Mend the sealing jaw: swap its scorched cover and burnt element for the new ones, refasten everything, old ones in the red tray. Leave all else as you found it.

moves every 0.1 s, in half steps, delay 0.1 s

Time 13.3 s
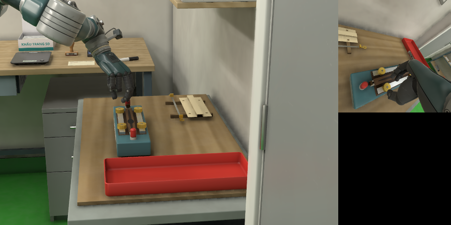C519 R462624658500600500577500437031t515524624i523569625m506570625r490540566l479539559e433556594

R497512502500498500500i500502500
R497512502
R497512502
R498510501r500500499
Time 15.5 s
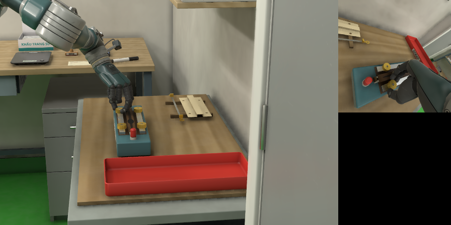C519 R462633658500600500579500438022t515528624i524565625m506565625r490540566l479539560e433559595

Rt500498500i500496500m500496500
Rt500501500i500499500m501500500
Rt501512497i499496498m500496498r500500499l500500498
Rt502522494i498491497m500491496r500500497
Rt502526491i498488496m499488495l501500497
R498498501500494500500t501521493i499489496m499489495r500500497
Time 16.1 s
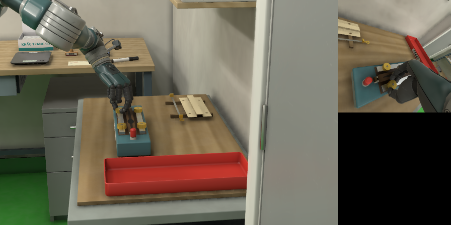C519 R462633658500600500579500438018t516530624i523562625m506563625r490540564l478539558e433559595

R498498501500454500500t500516495i499492497m499491496r500500497l501501497
R498498501500412500500r500500497e468454437
R498498501500390500500m500492497r500500497l500500498
R499498503500394500500t501519493i499491497m500491496r500500497l500500498e456444433
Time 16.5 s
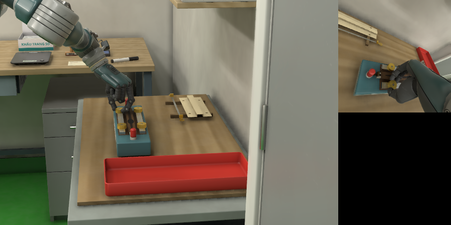C519 R462633658499600500597501475017t516530624i523562625m506562625r490540560l479540555e430555589

R498498501501432497500t501522492i499490497m500490496l500500498
R499498503501472497500t501524491i498489496m500489495r500501498l500501498
R499498503l500501498
Rr499501499
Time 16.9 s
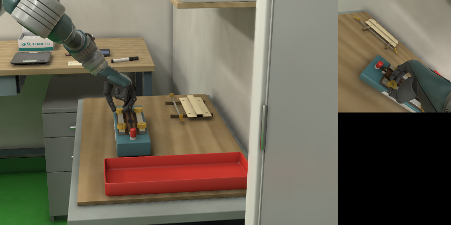C519 R461633658500600500599500517017t516530624i524561625m506562625r491541558l479540552e424548580

R499498503500496500500r499501499l500501499
R499498503500474500500
R499498503500454500500
R501498502502464499500r500501499e490474485
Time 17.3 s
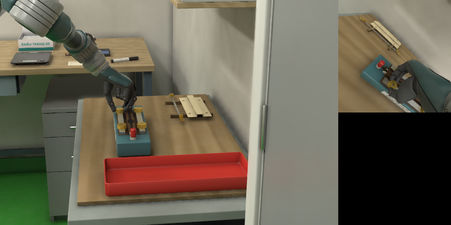C519 R461633658500600500596500529017t515530624i523561624m506562625r490542557l478542551e423547579

R501498502502484499500
hold
hold
hold
Rt502523492i499491497r500501500e485518491
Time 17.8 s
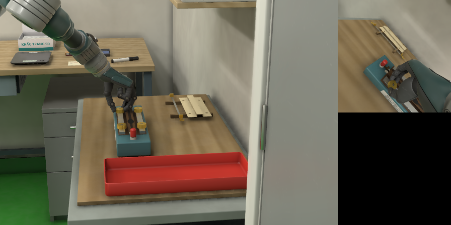C519 R461633658500600501592500540017t515530624i523561624m506562625r490542556l478542551e422543578

R499498503e472536487
Rt501522492m500491496e467542486
Re468540488
R499498503500500500500t501519494i499493498m499492497e467542490
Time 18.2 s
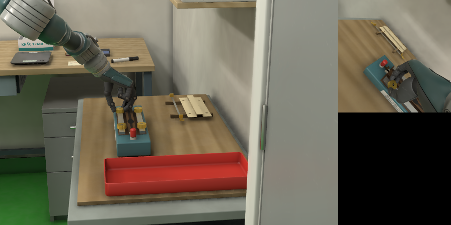C519 R461633658500600501592500540017t515530624i524561624m506562624r490543556l478542551e418549576

Rt501521492i499492497m499491496e468540492
Re468540495
Rt502521493e469538496
Re467540498
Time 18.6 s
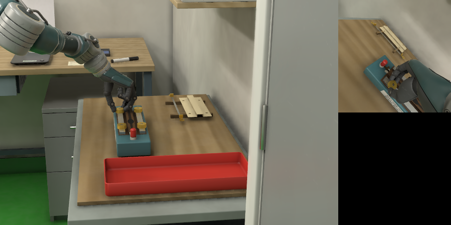C519 R461633658499600501592500540017t515530624i524560624m506562625r490543556l478542551e411558574

Re468540499
R498498501e468540502
Re467540505
Re464542507
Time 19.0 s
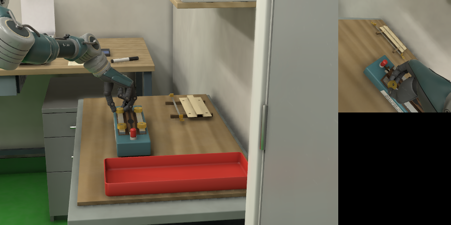C519 R461633658500600501592500540017t515530624i524560624m506562624r490543556l478542551e405566574

Rt501514496i499496499m500494498r500500499e464544511
R498500501t501515496i499495499e464546514
Rt501514496i499496499e462550518
Rt501516495i499495498e458552523
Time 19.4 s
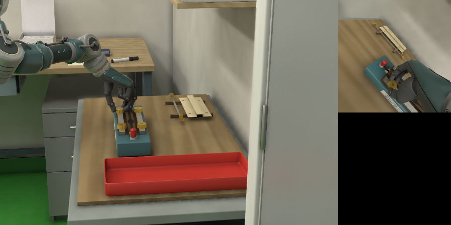C519 R462633658500600501592500540018t515529624i524561625m506562625r490543556l478542551e397576577

Rt501515496e458552527
Re457554533
Ri499495499e457556540
R497500502498500501500t501517495i499494499m500493497e456556546
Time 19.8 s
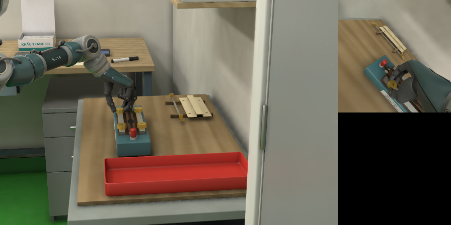C519 R462632658500600501592500540018t515529624i524561624m506563625r490543556l478542551e389587582

Rt501516495e456556553
R497502502500478500500t501514496i499494498e475524524
R496502501500438500500t501515495
R496502498500410500500t501517494i498493497m499491496e547436440
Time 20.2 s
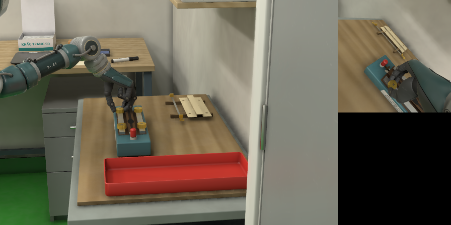C519 R462632658499600501589500545017t515530624i524561625m506563625r490543556l478542551e381597591

R496502498500402500500t502519493i498492497m499490496
R497502499500400500500t501520493i498490497
R499502498500398500500
R496502498501398502500
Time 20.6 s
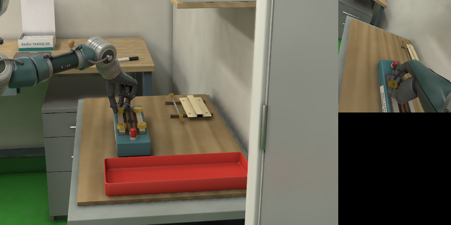C519 R461633658500600500541500591017t516531623i523562625m505563625r490543556l478542551e392585582

R494502499501398502500
R494500499500398500500
R494500499500398500500
R496500501498420501500
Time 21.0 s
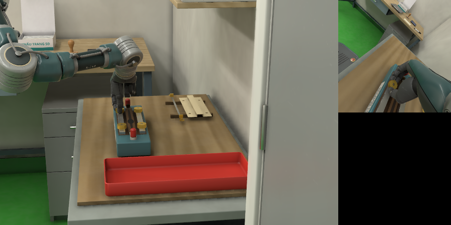C519 R461633657500600500470500595017t515531624i523561625m505563625r490543556l478542551e407583588

R496500501498458501500t502517494i499492497
Rt502520493
hold
hold
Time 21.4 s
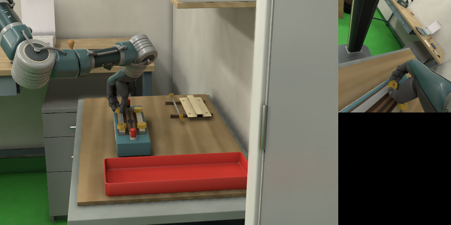C519 R461633657500600501437500578017t515530624i523561625m505563625r490543556l478542551e414582593

R496500505498454501500t503523492i499491497m500489496
R499500510497408499500t503524491m500489495
R499500510497388499500t503526491i498490497m500488495e582456556
R497500509498386501500t501520494i498492498m500491497e586426540
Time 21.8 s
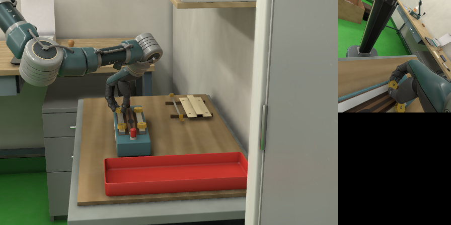C519 R461633657500600500416500554016t516530624i524560624m505562624r490543556l478542551e421581599

R496500505500386500500t498507498i499497499m500498499e585412538
R498500504500400500500t497500500i500500499m500502501e568416534
R498500504500476500500t496499499i500501499m500503500
R496500505500560500500t497499500i500501500m500503500e490492473
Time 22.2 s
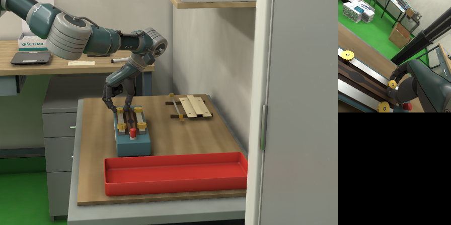C519 R462633657500600500402500479019t519528624i524562625m505562624r490543556l478542551e437565606

R497500502500606500500t498499500i500501500m500503500
R498500501500616500500t500499500m500503500
R498500501500616500500
R498500501500616500500t501499500
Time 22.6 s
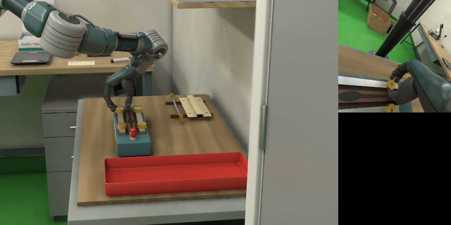C519 R461633658500600499407500537024t514526624i524564625m505565625r490543556l478542551e431565598

R498500501502616499500
R498500501502614499500t501500499
R498498501502608499500
R498498501501600497500t502501500i500501500r500500501
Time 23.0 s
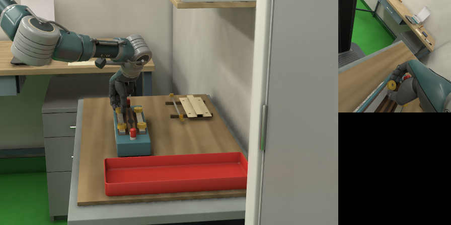C519 R461633658499600499465500594026t514525624i524564625m505566624r490543556l478542551e417565583

R499500503501592497500t501501500
R498500504502586499500i500502500m500501500r500499503l500499501
R496498505502582499500t500500501r500498504e453522483
R496498505500584500500i500503501m500501501r500498504l500499501e440560499
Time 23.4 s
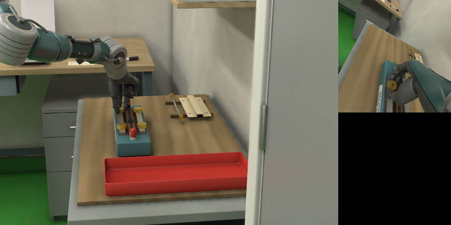C519 R462633658499600499532501595026t516525624i524565625m505566624r490542557l478541551e407562574

R498498504500588500500i500501500r500500502l500500502e433588518
R498498501499596498500t500499500i500497501m501497501r500499506l501498507e438592533
R500500500499606498500i500496500m501496500
R500500500499612498500i500495500m501495500l501499505
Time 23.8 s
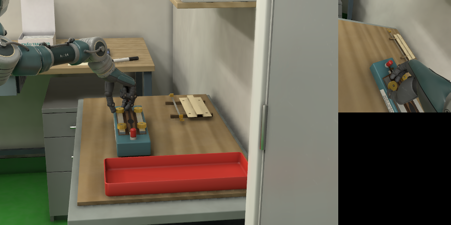C519 R461632659499600500582501558027t515525624i524566625m506567625r490541562l478540555e395578577

R500500500499614498500i500494500m500495500
R498498501497616499500m500499500
R498498501498616501500i500495500m500501499
R495500503498598501500i500494500
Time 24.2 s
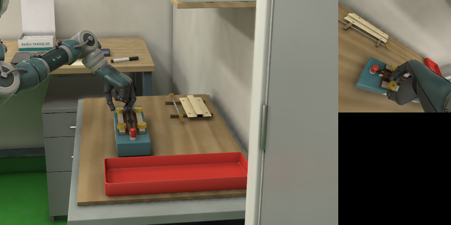C519 R462632658501600501598500480023t515524624i524560626m507563626r490540566l479539560e390598596

R494500502498556501500t500506499i499497499m499495499
Rt501515497i498494497m499490497r500501498l500500498
Rt502523493i497489495m499485495r500500497
Rt502523492i497487495m500485494l501500497
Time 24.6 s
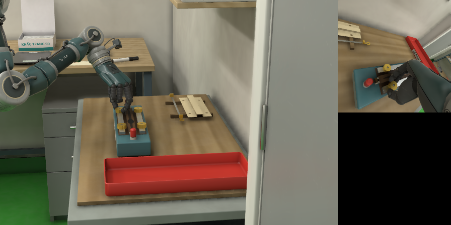C519 R463632658501600501579500438017t516529624i524558626m506563626r490540565l479539559e391606611

R494500502497482502500t501520493r500500497e505490478
R494502502497440502500t500518495i497489496m499486495r500500497l501501497
R494502502499402503500t499516495i497490496m499487495r500500497
R493502500499386503500t499516495m499488495r500500497l500500498e496418373
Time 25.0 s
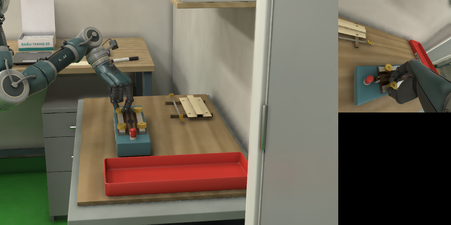C519 R463632659501600500589499453014t517530623i524556625m506562626r490540562l479539556e391603605

R493504500499384503500t499516495i498491496m500489495r500500497l500500498
R493504500498384501500t498515496i499491497m500489496l500500498
R494504499499388503500i499492497r499501498l500501498
R494504499499394503500m500490496e540404445
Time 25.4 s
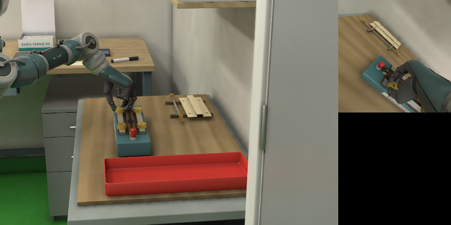C519 R462632659500600500594500533015t517529624i524556625m506562626r491540558l479540553e392585582

R497504499501400502500i498494498l500501499e556404461
R499504498501408502500r500501499l500501499e558416476
R501504494500416500500e554442495
R502504496500416500500
